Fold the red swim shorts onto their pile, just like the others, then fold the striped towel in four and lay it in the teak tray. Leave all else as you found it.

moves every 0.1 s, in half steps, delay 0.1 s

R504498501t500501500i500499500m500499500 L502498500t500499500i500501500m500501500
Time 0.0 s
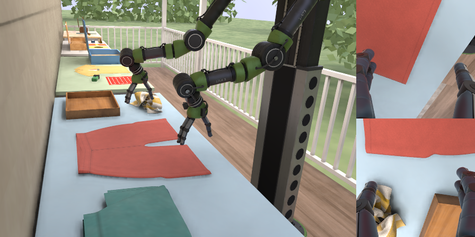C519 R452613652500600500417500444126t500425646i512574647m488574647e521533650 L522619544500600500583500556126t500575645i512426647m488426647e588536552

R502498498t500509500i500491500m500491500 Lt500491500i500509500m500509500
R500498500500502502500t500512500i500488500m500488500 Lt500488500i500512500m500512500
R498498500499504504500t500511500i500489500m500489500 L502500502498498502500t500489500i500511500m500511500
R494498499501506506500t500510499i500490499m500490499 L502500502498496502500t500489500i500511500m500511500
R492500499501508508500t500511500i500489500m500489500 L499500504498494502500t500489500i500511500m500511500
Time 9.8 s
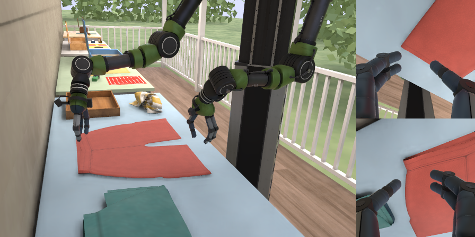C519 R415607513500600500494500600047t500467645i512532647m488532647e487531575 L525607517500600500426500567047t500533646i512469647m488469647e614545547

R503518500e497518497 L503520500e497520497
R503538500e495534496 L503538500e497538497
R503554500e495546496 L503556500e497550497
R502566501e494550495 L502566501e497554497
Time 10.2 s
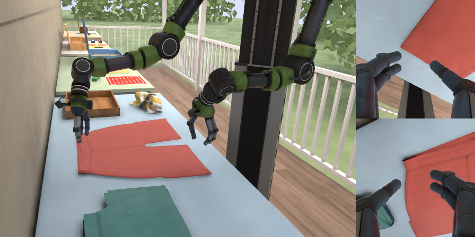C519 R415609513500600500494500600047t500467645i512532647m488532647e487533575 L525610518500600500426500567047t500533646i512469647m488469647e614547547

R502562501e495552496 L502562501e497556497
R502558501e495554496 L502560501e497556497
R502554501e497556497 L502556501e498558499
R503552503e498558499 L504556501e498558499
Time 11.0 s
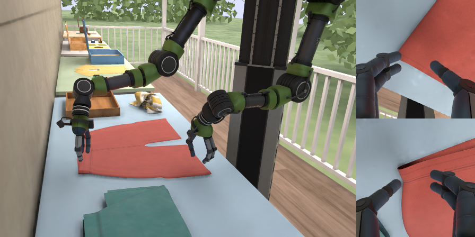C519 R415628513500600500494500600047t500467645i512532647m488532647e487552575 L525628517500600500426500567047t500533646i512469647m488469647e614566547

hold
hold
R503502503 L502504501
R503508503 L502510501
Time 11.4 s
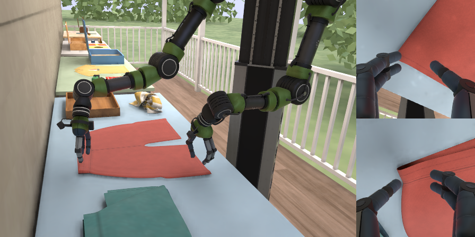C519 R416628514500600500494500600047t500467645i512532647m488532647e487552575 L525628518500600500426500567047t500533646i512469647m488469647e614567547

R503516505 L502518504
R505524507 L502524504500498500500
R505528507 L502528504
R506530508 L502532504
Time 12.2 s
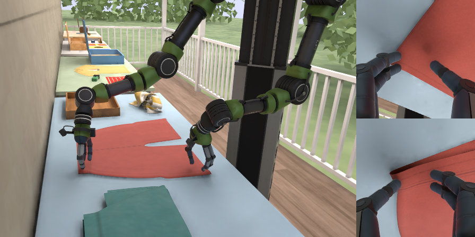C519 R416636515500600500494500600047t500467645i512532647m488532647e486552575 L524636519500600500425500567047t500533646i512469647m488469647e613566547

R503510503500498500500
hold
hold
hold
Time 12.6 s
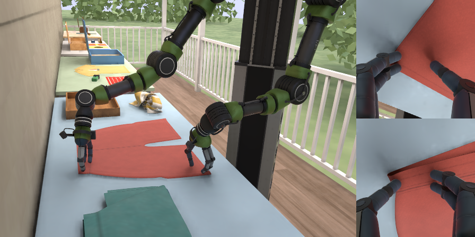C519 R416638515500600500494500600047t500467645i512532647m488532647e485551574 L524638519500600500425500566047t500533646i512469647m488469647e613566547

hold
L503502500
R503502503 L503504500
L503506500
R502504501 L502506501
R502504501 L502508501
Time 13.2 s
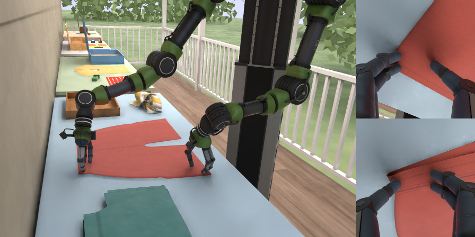C519 R416639515500600500494500600047t500467645i512532647m488532647e485551574 L524639519500600500425500566047t500533646i512469647m488469647e613566547

R503504500 L502508501
R504504501 L502508501
R504504501 L504508501
L504508501
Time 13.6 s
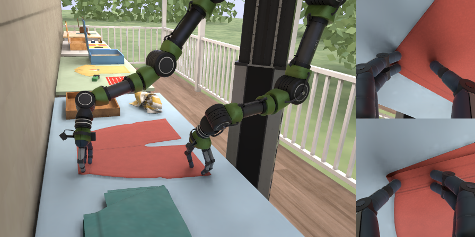C519 R416640515500600500494500600047t500467645i512532647m488532647e484550574 L524640519500600500425500566047t500532646i512469647m488469647e613566547

hold
R503504500 L503506500t500501500
Rt500500501
Li500499500
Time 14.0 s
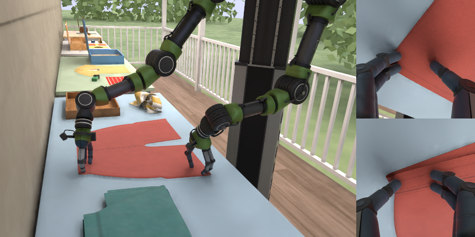C519 R416640515500600500494500600047t500467645i512532647m488532647e484550573 L524640519500600500425500566047t500532645i512469647m488468646e612566547

Lm500499500
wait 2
R503504503t500505500i500495500m500495500 L502504501t500496500i500505500m500504500
R503504505 L500504503
R504502508t500506500m500495500 L499506504t500496500
R502504510t500506500i500495500m500495500 L498506506t500495500i500505500m500504500
R502504510t500506500i500495500m500495500 L498506506i500505500m500504500
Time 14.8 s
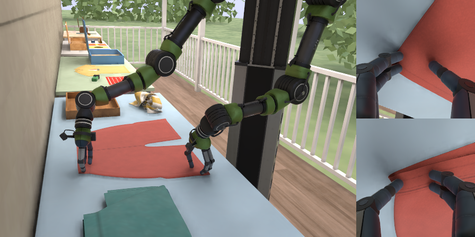C519 R416640516500600500494500600041t500471646i512529647m488529647e484550574 L524640519500600500425500566041t500530645i512472646m488471646e612566547

R502502510t500506500i500495500m500495500 L498504506t500496500i500505500
R502504510t500506500i500495500m500495500 L498506506t500496500i500505500m500504500
R502504510t500506500i500495500m500495500 L496506507t500496500i500505500
R502504510t500506500i500495500m500495500 L496504507t500496500i500505500m500504500
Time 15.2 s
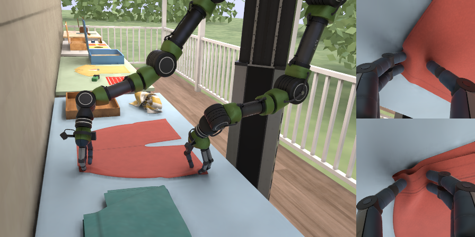C519 R416640517500600500494500600029t500478646i512524647m488524647e484551575 L523640520500600500425500566032t500526645i512478646m488475646e611566547

R502504510t500506500i500495500m500495500 L496504507t500496500i500505500
R502504510t500506500i500495500m500494500 L496506507t500496501i500505500m500503501
R502504510t500506500i500495500m500494500 Lt500496501i500505500m500503501
R504504511t500506500i500495500m500494500 L498504506t500496500i500505500m500504500
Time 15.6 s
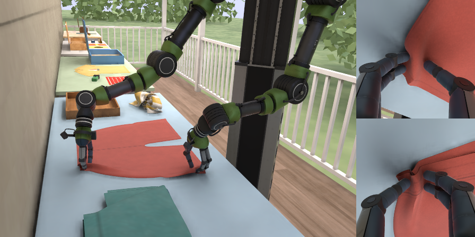C519 R416640518500600500494500600019t500484646i512520647m488520647e484551575 L522640521500600500425500566024t500521645i512482646m488478646e611566547

R504504511t500506500i500495500m500494500 L498506506t500495500i500505500m500504500
R502504510t500506500i500495500m500494500 L498506506t500495500i500505500m500504500
R502504510t500506500i500495500m500494500 L498506506i500505500m500504500
R504504508t500506499i500494499m500493499 L499506507500500500500t500496501i500505500m500504501
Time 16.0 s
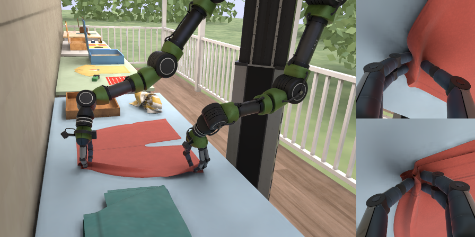C519 R416640520500600500494500600007t500490646i512515647m488514647e485552576 L521640522500600500425500566013t500516645i512488647m488482646e610566547

Rt500502499i500494500m500493499 Lt500496501i500506500m500504501
R503504505i500494500m500492499 Lt500495500i500506499m500504500
Ri500494499m500497499 L504506501t500494500i500506500m500505500
Ri500492499 Lt500499500i500506500m500505500
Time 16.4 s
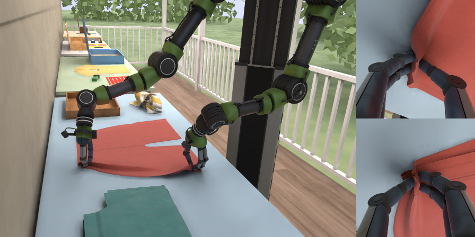C519 R416640520500600500494500600005t500490647i512512648m488511648e485552577 L520640522499600500425500566006t500512646i512492647m488487647e610566547

Ri500497499m500496499 Li500507499m500505500
Rt500516492i500488494m500486494 Lt500500499m500506500
Rt500528484i500478489m500477489 Li500503499m500506500
Rt500535476i500472484m500471483 Lm500506500
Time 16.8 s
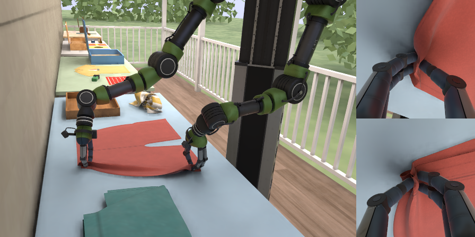C519 R416640520500600500494500600003t500490646i512510647m488510647e485552577 L521640522499600500425500566003t500513646i512495648m488491647e610566547

Rm500471484 Li500502499m500506500
Lt500492497i500507497m500506497
Lt500479490i500518491m500515492
Lt500468481i500527485m500524486
Lt500465478i500529482m500526484
hold
Lt500466478
L503504503
R503500503 L503500505
R502496504 L502494507
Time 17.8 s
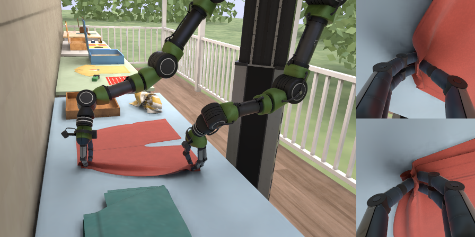C519 R416640520500600500494500600001t500491645i512510646m488509647e486552577 L521640522500600500425500566000t500513645i512496647m488495646e610566547

R501490506497500500500 L501484511498500499500
R501484508496500499500 L497472516497500497500
R501476511494500501500 L496460520494500498500
R499470514493500499500 L494450526494500498500
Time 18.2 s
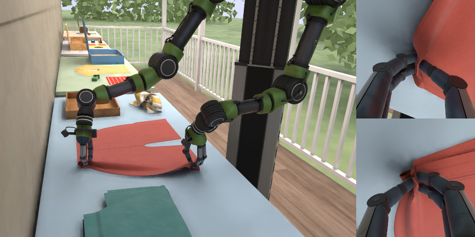C519 R416639521500600499494501600001t500491645i512509646m488509647e486553578 L520638523501600499425501566000t500513645i512496647m488495646e611566547

R497466516493500499500 L494444529494500498500
R496464517493500496500 L492440532494500498500
R498464519493500496500 L492440535493500496500
R496464517491500498500 L491440536491500498500
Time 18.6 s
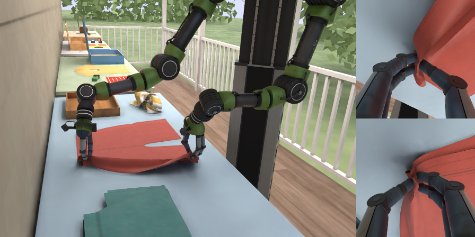C519 R415634523501600495494505600001t500491645i512509646m488509647e488555580 L519629528502600496425504566000t500513645i512496647m488495646e612566549

R495464519491500498500 L491442536491500498500
R496466520491500498500 L489442538490500497500
R496466520490500497500 L488442539491500495500
R498466522490500497500 L488442539491500495500
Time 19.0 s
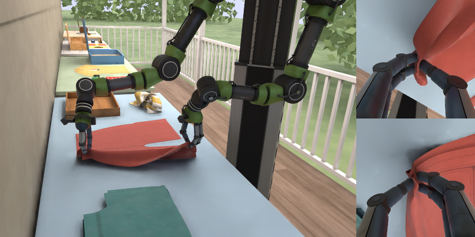C519 R414629526503600490494510599001t500491645i512509646m488509647e489556583 L517620533503599490425509566000t500513645i512496647m488495646e612566551

R495466522490500497500 L488444542491500498500
R495466522490500497500 L488446542491500498500
R495468522491500498500 L490448544491502498500
R495470522493500496500 L490452541493500496500
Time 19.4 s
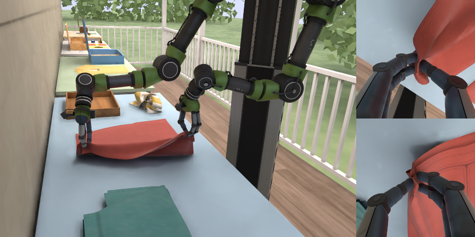C519 R413623530505599484494516599001t500491645i512509646m488509647e490557586 L514610540505599485425514565000t500513645i512496647m488494647e609566553

R498474519493500496500 L491458536493500496500
R497480516 L491464529494500498500
R498484512496500499500 L495474522
R499488507 L499482514
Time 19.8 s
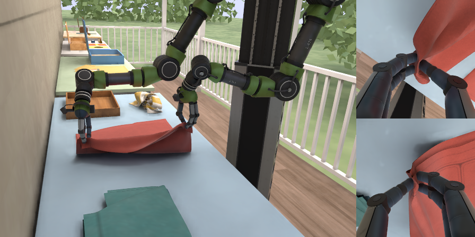C519 R412620532506598481494519598001t500491645i512509646m488509647e489557588 L513605545507598481426517565000t500513645i512496647m488494647e606565555

L501490508497500500500
hold
hold
hold
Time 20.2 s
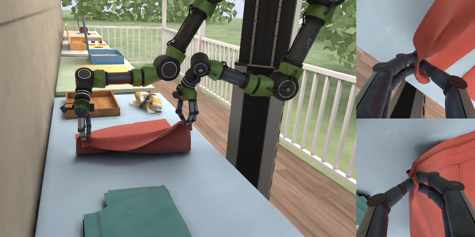C519 R412619532506598481494520598001t500491645i512509646m488509647e489557588 L512603546507598480426518564000t500513645i512496647m488494647e606565555

hold
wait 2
B496497502
B490492506
L502498504 B482485511
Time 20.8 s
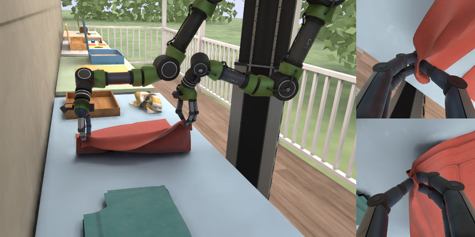C519 R412619533506598481494519598001t500491645i512509646m488509647e489557588 L512604547507598481425518564000t500513645i512496647m488494647e606565555

B476479516
B469473519
B463468523
B457464526
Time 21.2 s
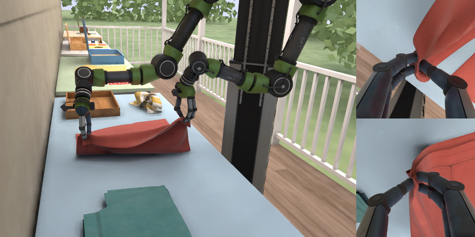C519 R411619538507598481489520597001t500491645i512509646m488509647e486557596 L511603557508598481422518561000t500513645i512496647m488494647e604565568

R501498501 B453460530
B450457532
B448454533
B446453534
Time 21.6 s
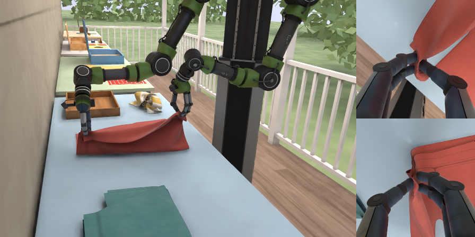C519 R409619549509598482480520596001t500491645i512509646m488509647e477557615 L506603577510598482417518553000t500513645i512496647m488494647e597565600

B445452535
B445452535
B446453534
B448456532
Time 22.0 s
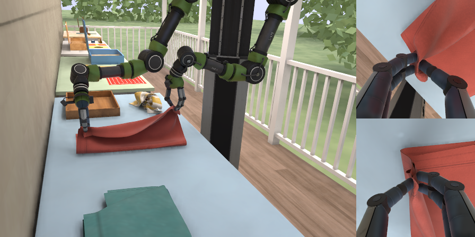C519 R405619560511598483470520593001t500491645i512509646m488509647e466557632 L499603598512598483412518544000t500512645i512496647m488494647e587565629

B452459530
B456462528
B461466525
B466471521
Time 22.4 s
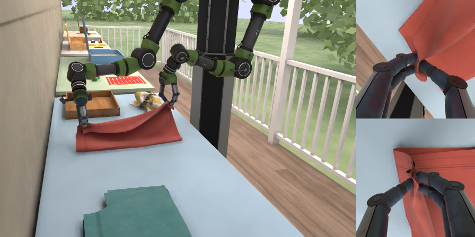C519 R402619567512598483463520591001t500491645i512509646m488509647e459557643 L493603612513598483409518537000t500512645i512496647m488494647e580565647

B472476517
B479482513
B486488509
B493495504
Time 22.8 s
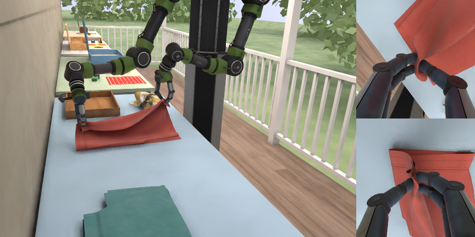C519 R399619572513598484459520589001t500491645i512509646m488509647e452557651 L488603621514598484407518533000t500512645i512496647m488494647e572565662

hold
hold
hold
hold
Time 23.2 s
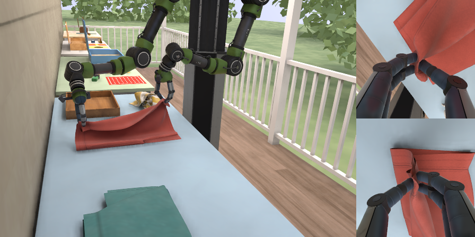C519 R400619572513598484459520589001t500491645i512509646m488509647e451557652 L488604621513598484407518533000t500512645i512496647m488494647e572565664

hold
hold
hold
hold
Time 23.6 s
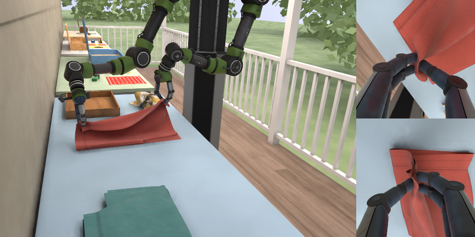C519 R399619572513598484459520589001t500491645i512509646m488509647e451557652 L487603622514598484407518533000t500512645i512496647m488494647e571565664

hold
hold
hold
R500498504 L500500504
R500500504497500499500 L499504507
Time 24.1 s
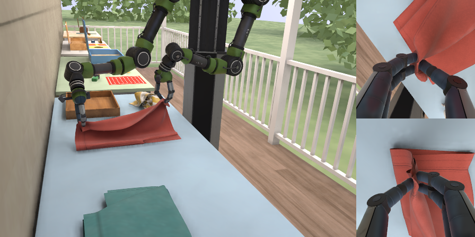C519 R399619572513598484459520589001t500491645i512509646m488509647e451557652 L488604622514598484407518533000t500512645i512496647m488494647e571565664

R501502506496500500500 L500510512499502498500
R501506506493500499500 L497516515496504497500
R500508509490500499500 L496522521496506497500
R498510513487500498500 L496528525496506497500
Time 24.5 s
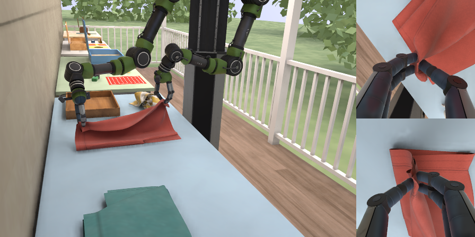C519 R399620573513598483459521589001t500491645i512509646m488509647e451558653 L487605623514598484408519533000t500512645i512496647m488494647e571565664

R496514514483498498500 L494536531495508496500
R497516515481498499500 L493540533495508496500
R497518515480498497500 L491544537493510495500
R498520517480498497500 L491546537493510495500
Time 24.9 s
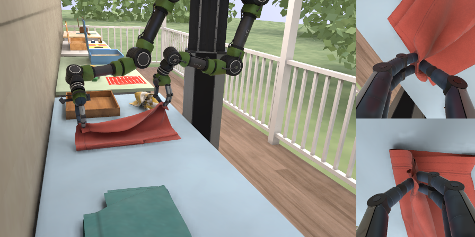C519 R398622574514596475459529586001t500491645i512509646m488509647e451558655 L486610627515597481410522537000t500512645i512496647m488494647e572565666

R498522517477498496500 L492548539493510495500
R496522518477498496500 L491548537493512492500m500527484
R497520515478500498500 L492542534490516490500
R496516514481500499500 L492536532486522487500
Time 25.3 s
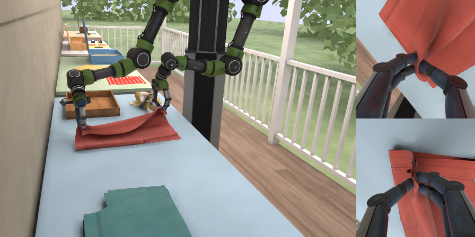C519 R398626576517592464458539582001t500491645i512509646m488509647e451559658 L484618632518595476412526541000t500512645i512496647m488494647e571565668

R499514510483500498500 L494530526483526486500
R499514510483498498500i500474486 L496528525482528485500
R499512510483498498500 L496526523482528485500
R499512510486498499500 L496526523483530482500
